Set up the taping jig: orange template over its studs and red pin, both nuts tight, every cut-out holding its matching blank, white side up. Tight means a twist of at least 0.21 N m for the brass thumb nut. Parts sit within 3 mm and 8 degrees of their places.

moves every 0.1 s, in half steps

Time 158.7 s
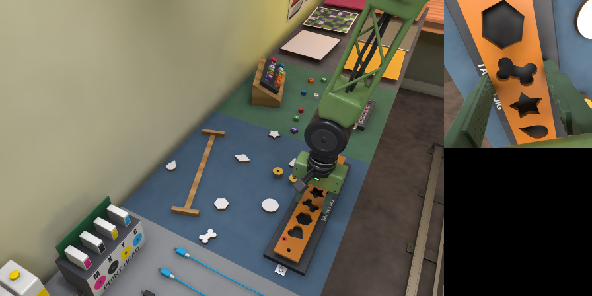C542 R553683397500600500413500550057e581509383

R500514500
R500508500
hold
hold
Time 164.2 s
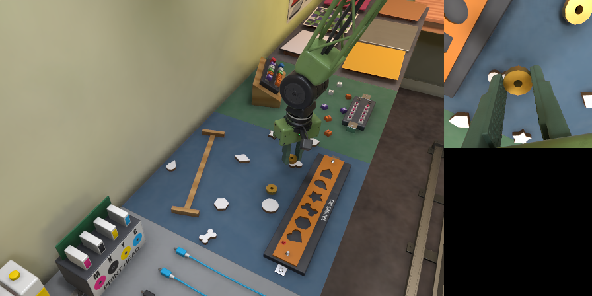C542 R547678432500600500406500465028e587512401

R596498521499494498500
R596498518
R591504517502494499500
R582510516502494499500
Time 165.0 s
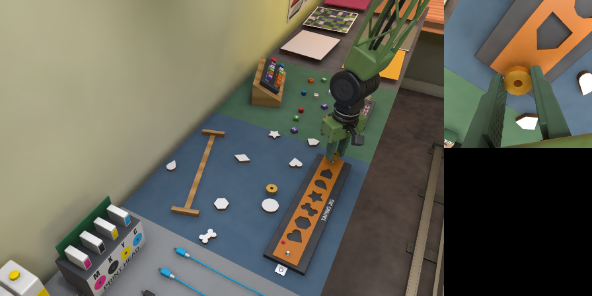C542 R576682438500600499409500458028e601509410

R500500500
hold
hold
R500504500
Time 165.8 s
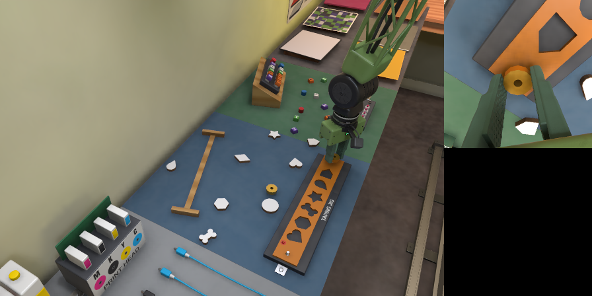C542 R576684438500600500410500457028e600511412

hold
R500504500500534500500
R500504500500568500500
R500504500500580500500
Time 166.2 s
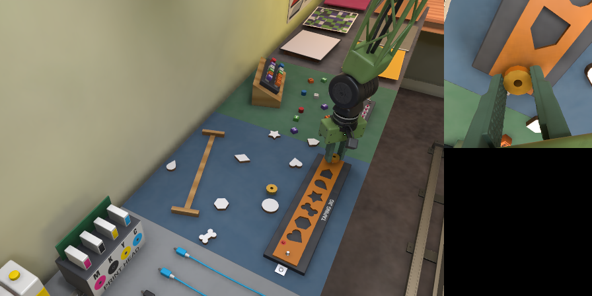C542 R576684438500600500402500481028e600511412

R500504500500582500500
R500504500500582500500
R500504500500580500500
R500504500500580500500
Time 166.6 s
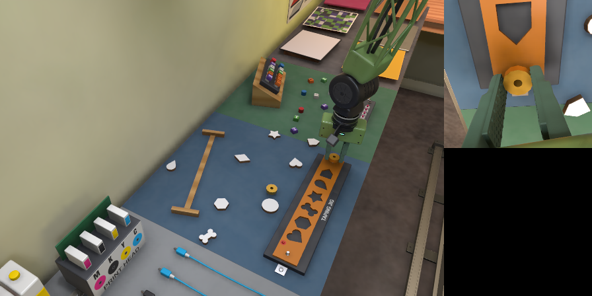C542 R576684438500600500408500540028e600511412

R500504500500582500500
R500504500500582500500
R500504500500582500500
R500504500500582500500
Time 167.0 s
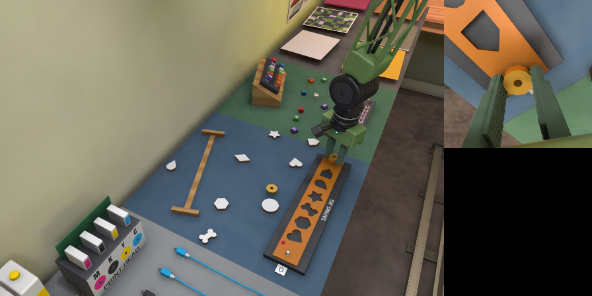C542 R576684438500600500448500585028e600511412

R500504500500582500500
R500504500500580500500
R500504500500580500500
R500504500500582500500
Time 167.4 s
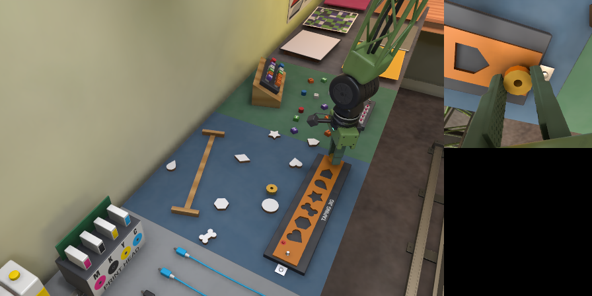C542 R576684438500600500506500600028e600511412

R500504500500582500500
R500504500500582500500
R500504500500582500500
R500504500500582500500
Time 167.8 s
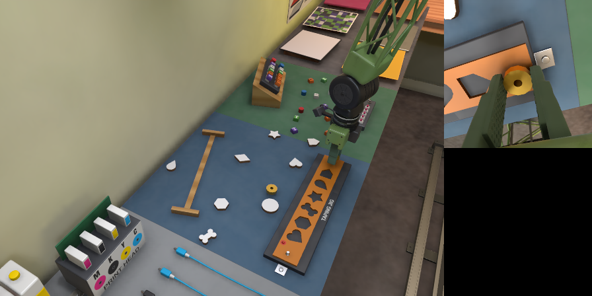C542 R576685438500600500562500578028e600511412

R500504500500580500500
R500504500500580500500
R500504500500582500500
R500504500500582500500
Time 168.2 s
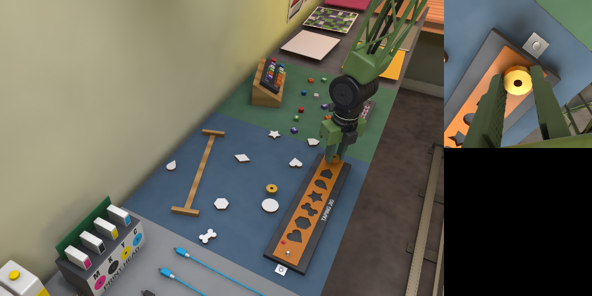C542 R576685438500600500596500529028e599511412

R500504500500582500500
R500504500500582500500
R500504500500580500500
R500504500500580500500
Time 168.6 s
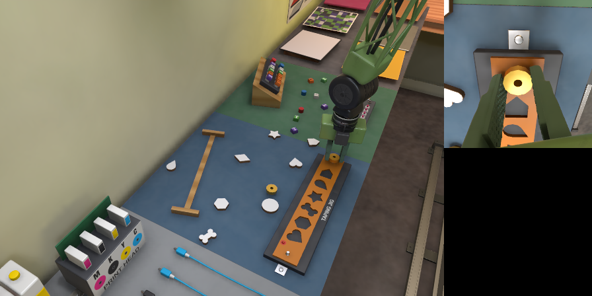C542 R576685438500600500595500469028e599511412

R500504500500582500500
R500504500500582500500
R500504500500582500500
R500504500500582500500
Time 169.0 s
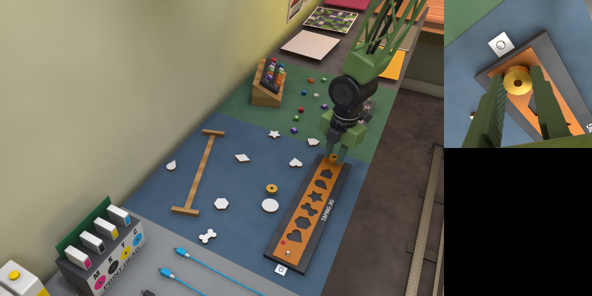C542 R576685438500600500560500420028e599511412

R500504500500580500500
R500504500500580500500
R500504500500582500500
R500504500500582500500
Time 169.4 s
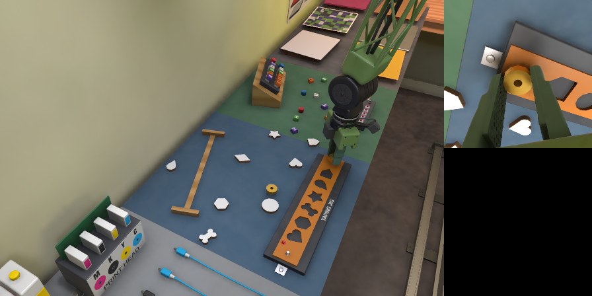C542 R576685438500600500503500400028e599511412

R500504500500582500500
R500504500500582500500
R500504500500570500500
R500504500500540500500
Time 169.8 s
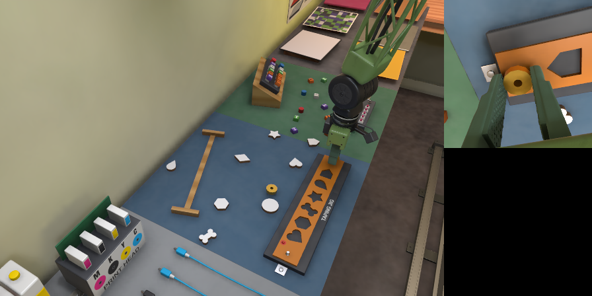C542 R576685438500600500448500414028e599511412

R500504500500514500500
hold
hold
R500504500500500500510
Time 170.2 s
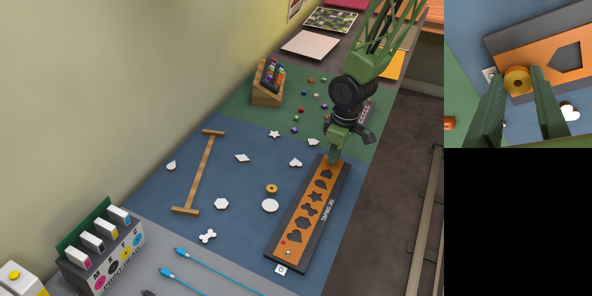C542 R576685438500600500443500418028e599511412

R500504500500500500508
hold
R500500500
R500500500500490500500
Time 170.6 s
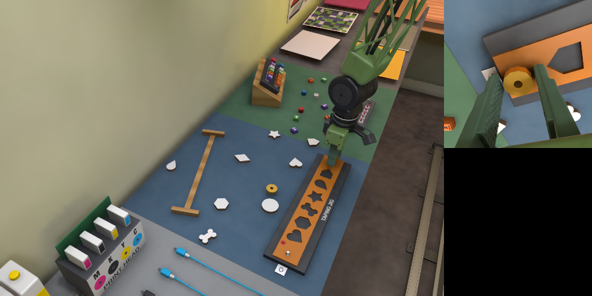C542 R576685438500600500443500418036e599512413

R500500500500460500500
R500500500500434500500
R500500500500422500500
R500500500500420500500
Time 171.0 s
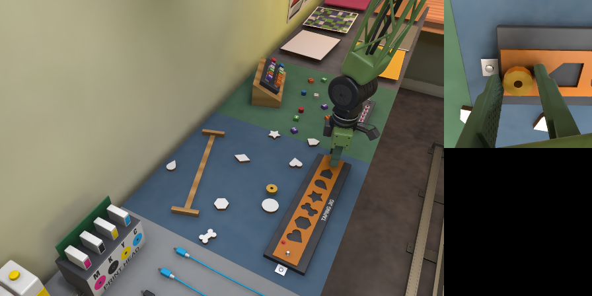C542 R576685438500600500483500402036e599512413

R500500500500420500500
R500500500500420500500
R500500500500420500500
R500500500500420500500
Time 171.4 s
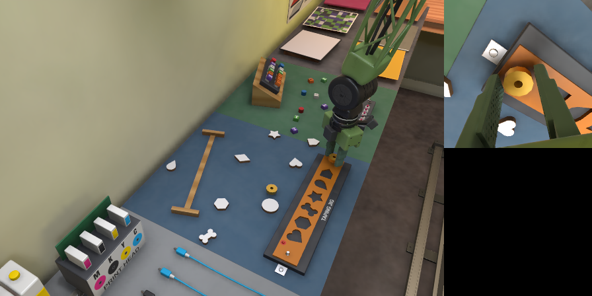C542 R576685438500600500542500409036e599511412

R500500500500420500500
R500500500500420500500
R500500500500420500500
R500500500500420500500
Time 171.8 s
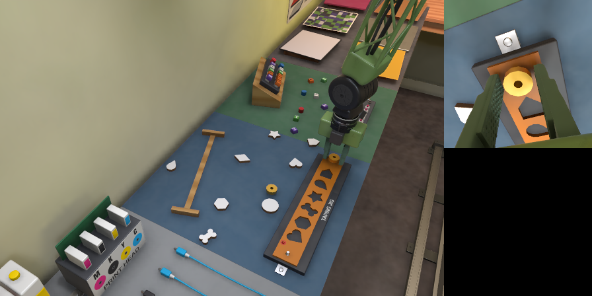C542 R576685438500600500587500450036e599511412

R500500500500420500500
R500500500500422500500
R500500500500422500500
R500500500500420500500
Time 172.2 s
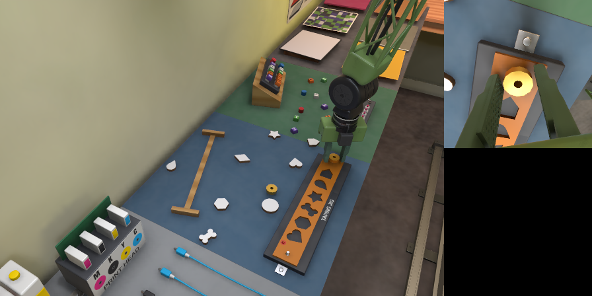C542 R576685438500600501600500508036e599511412

R500500500500420500500
R500500500499420498500
R500500500499420498500
R500500500500420500500
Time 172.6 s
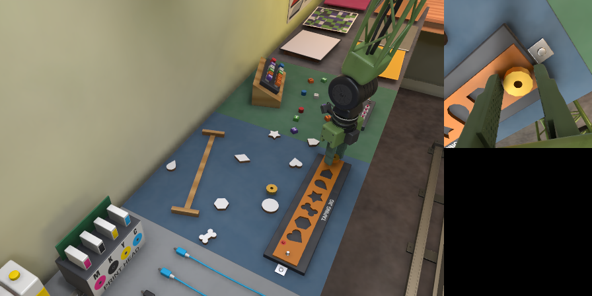C542 R576685438500600500577500564036e599511412

R500500500500420500500
R500500500500420500500
R500500500500420500500
R500498500500420500500
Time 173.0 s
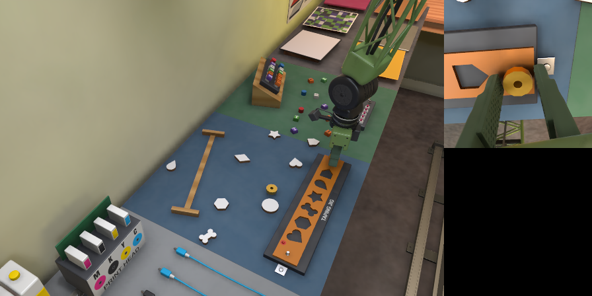C542 R576685438500600500534500594036e599511412

R500500500500420500500
R500500500500420500500
R500500500500420500500
R500500500500420500500
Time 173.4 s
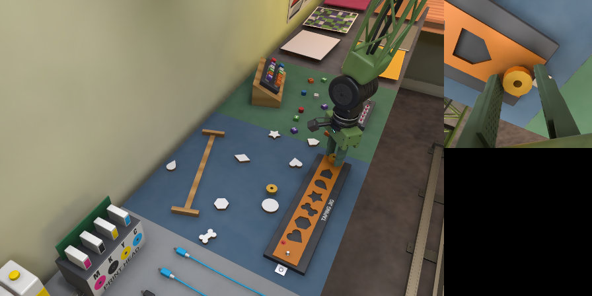C542 R576685438500600500466500594036e599511412

R500500500500422500500
R500500500500422500500
R500500500500420500500
R500500500500420500500
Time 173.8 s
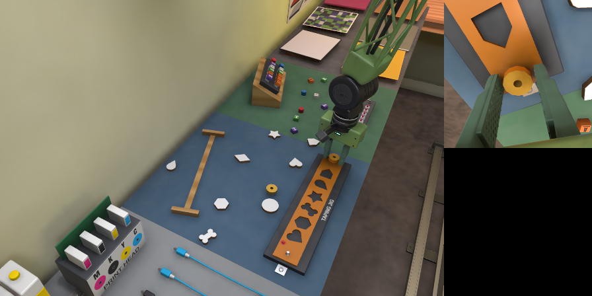C542 R576685438500600500419500558036e599511412

R500500500500420500500
R500500500500420500500
R500500500500420500500
R500500500500420500500
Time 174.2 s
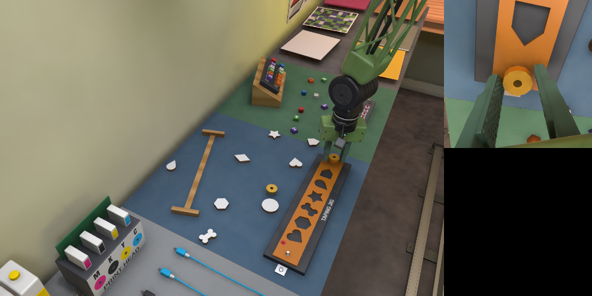C542 R576685438500600500400500501036e599511412

R500500500500420500500
R500500500500436500500
R500500500500468500500
hold
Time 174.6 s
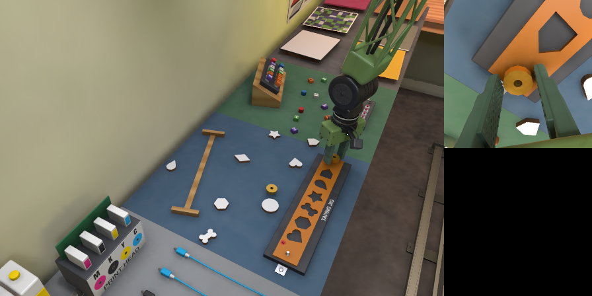C542 R576685438500600500409500458036e599511412

hold
R500500500500500500464
hold
hold
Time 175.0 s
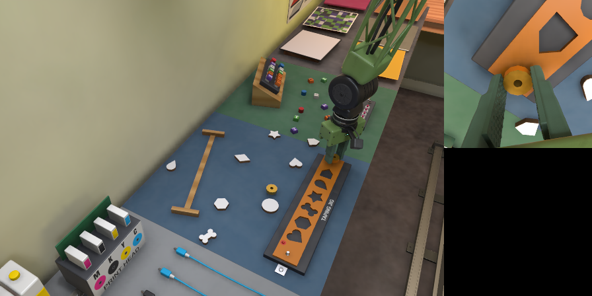C542 R576685438500600500410500457029e599511412

hold
hold
hold
hold
hold
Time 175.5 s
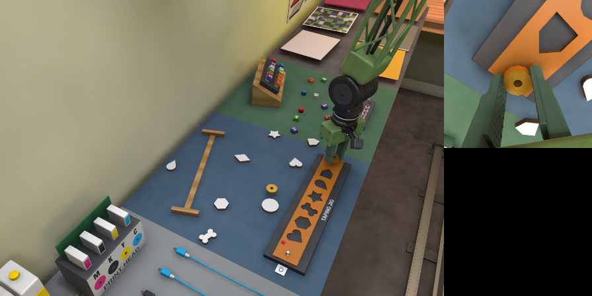C542 R576685438500600500410500457028e599511412

R500500500500534500500
R500500500500568500500
R500500500500580500500
R500500500500580500500
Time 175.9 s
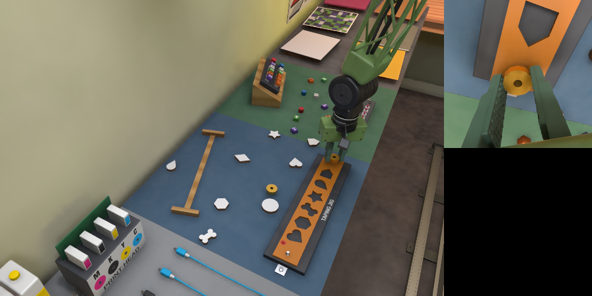C542 R576685438500600500400500504028e599511412

R500500500500580500500
R500500500500580500500
R500500500500580500500
R500500500500580500500
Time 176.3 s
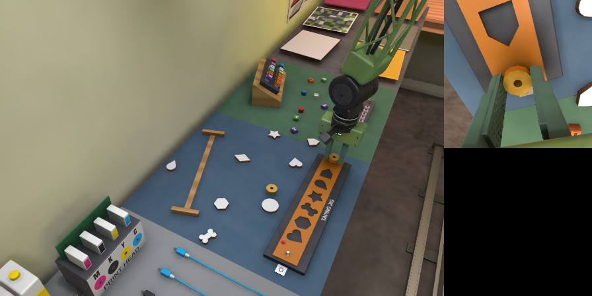C542 R577685438500600500420500561028e599511412

R500500500500580500500
R500500500500580500500
R498500501500580500500
R498500501500580500500
